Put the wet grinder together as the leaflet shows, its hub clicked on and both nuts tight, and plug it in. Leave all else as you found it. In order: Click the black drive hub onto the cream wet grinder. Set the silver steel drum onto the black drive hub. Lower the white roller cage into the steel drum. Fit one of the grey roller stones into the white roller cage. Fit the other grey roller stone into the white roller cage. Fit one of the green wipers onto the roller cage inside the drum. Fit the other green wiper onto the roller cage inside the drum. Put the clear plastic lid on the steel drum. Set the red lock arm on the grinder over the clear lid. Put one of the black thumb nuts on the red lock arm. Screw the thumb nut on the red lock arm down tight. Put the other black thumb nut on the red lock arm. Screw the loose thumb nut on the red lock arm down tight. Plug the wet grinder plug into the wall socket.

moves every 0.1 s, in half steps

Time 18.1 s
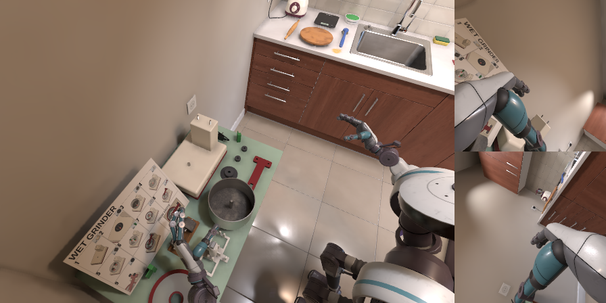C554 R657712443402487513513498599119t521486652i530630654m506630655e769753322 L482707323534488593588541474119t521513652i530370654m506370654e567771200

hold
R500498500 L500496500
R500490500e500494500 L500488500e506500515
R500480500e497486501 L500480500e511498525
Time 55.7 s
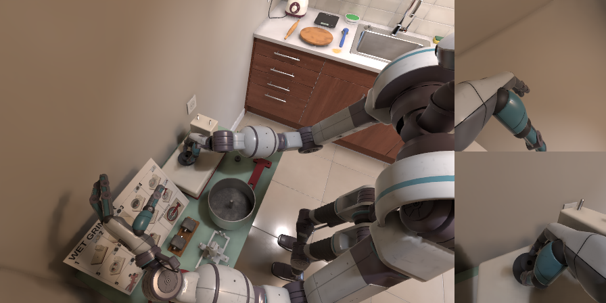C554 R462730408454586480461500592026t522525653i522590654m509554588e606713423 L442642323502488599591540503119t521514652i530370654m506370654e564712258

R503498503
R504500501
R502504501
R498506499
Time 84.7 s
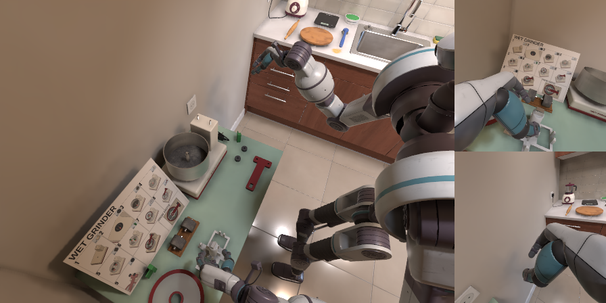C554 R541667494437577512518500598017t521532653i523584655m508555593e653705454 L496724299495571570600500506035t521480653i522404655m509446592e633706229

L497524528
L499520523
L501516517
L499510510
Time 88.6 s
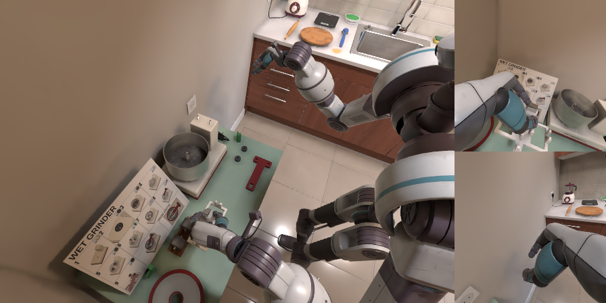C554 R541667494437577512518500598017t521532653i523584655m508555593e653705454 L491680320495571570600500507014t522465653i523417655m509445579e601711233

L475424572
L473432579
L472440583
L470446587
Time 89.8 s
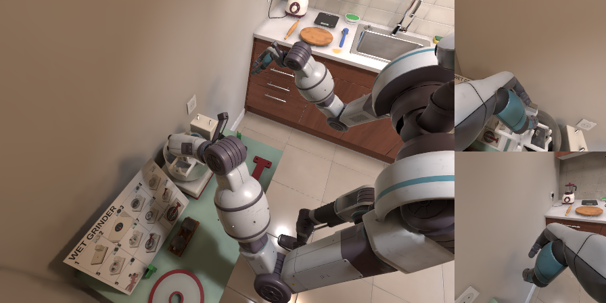C554 R541667494437577512518500598017t521532653i523584655m508555593e653705454 L471657378496571570600500506014t522465653i523417655m509445579e545706277

L467520597
L468534593
L472546581e496498530
L479556562e494496498
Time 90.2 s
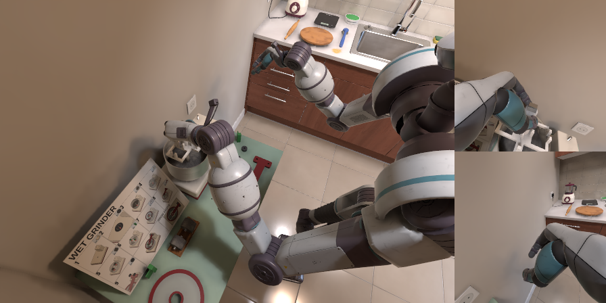C554 R541667494437577512518500598017t521532653i523584655m508555593e653705454 L465664396496571570600500506014t522465653i523417655m509445579e542705289

L485556537e505502487
L492554516e521512488
L498544506e525516489
L500528500e518512491
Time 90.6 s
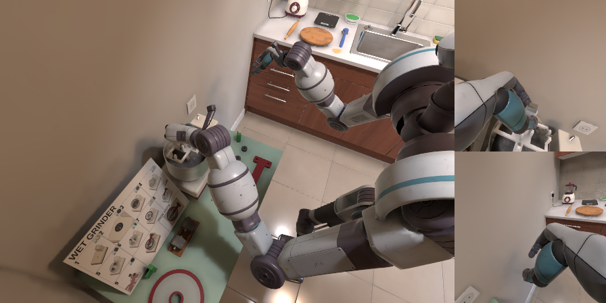C554 R541667494437577512518500598017t521532653i523584655m508555593e653705454 L463675401495571570600500506014t522465653i523417655m509445579e544706287

L501518498e511508493
hold
hold
hold
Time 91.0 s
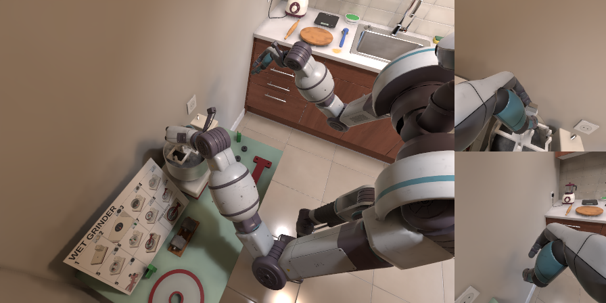C554 R541667494437577512518500598017t521532653i523584655m508555593e653705454 L463677401495571570600500506014t522465653i523417655m509445579e545707287

L505512498
L508526496
L508532496
L503528497
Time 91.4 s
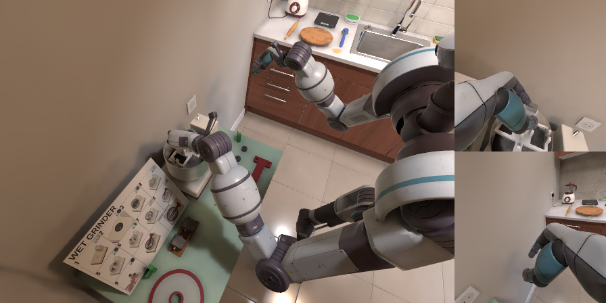C554 R541667494437577512518500598017t521532653i523584655m508555593e653705454 L464682401495571570600500506014t522465653i523417655m509445579e548709285

L500520500
L500514500
hold
hold
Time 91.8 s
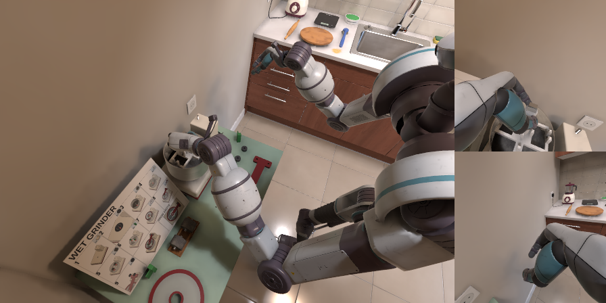C554 R541667494437577512518500598017t521532653i523584655m508555593e653705454 L464684401495571570600500506014t522465653i523417655m509445579e550709284

hold
L500500500
L500504500
L500508500
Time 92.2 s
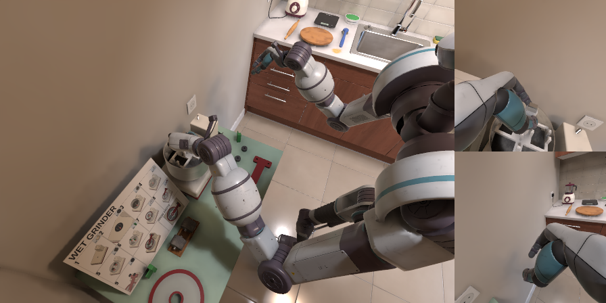C554 R541667494437577512518500598017t521532653i523584655m508555593e653705454 L464685401495571570600500506014t522465653i523417655m509445579e550710284

L500510500
L501510498
L501510498
L500510500
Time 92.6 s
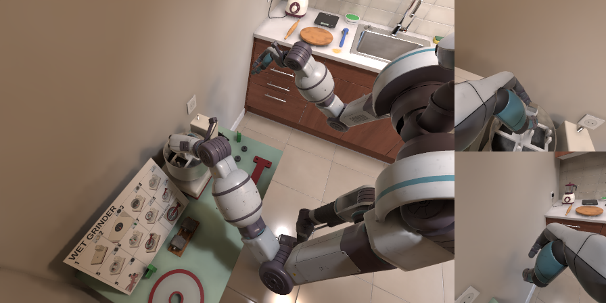C554 R541667494437577512518500598017t521532653i523584655m508555593e653705454 L464687400495571570600500506014t522465653i523417655m509445579e551710284

L500510500
L500510500
L500512500
L500512500
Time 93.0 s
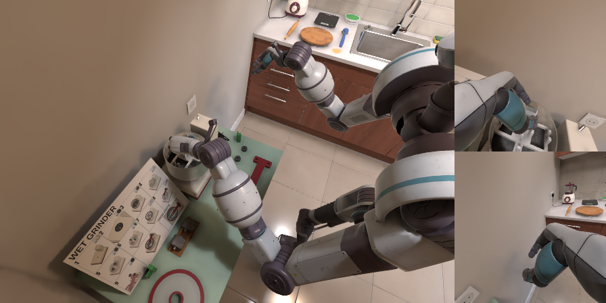C554 R541667494437577512518500598017t521532653i523584655m508555593e653705454 L464690401495571570600500506014t522465653i523417655m509445579e552711283

L500512500
L500510500
L500510500
L501510498
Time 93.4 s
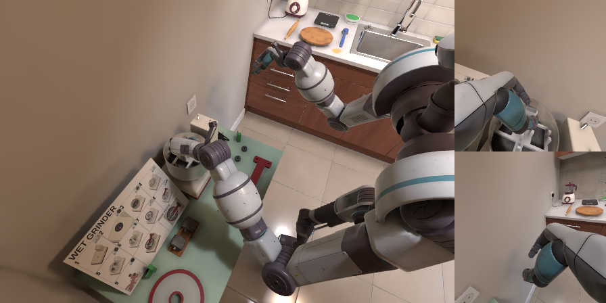C554 R541667494437577512518500598017t521532653i523584655m508555593e653705454 L464692401495571570600500506014t522465653i523417655m509445579e554711283

L501510498e503500492
L500510500e501500492
L500510500
L500512500
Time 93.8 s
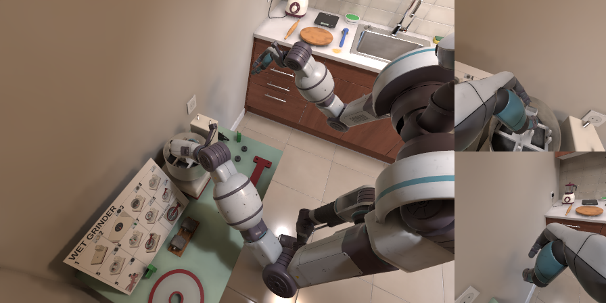C554 R541667494437577512518500598017t521532653i523584655m508555593e653705454 L464695400495571570600500506014t522465653i523417655m509445579e554712282

L500510500
L500510500
L500512500
L500512500
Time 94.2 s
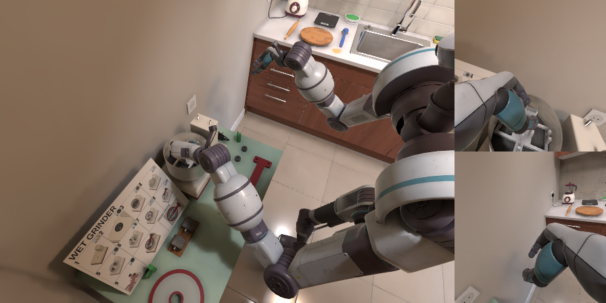C554 R541667494437577512518500598017t521532653i523584655m508555593e653705454 L464697401495571570600500506014t522465653i523417655m509445579e555712281

L500512500
L500512500
L500510500
L500510500
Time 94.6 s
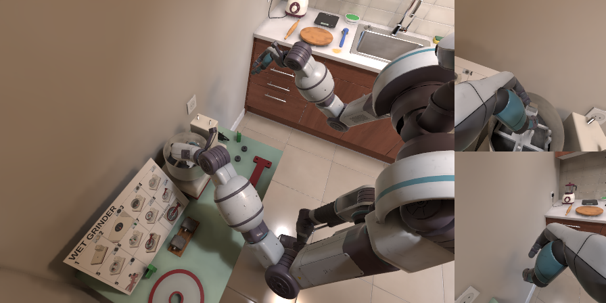C554 R541667494437577512518500598017t521532653i523584655m508555593e653705454 L464700401495571570600500506014t522465653i523417655m509445579e556713281

L500510500
L500510500
L500510500
L500508500
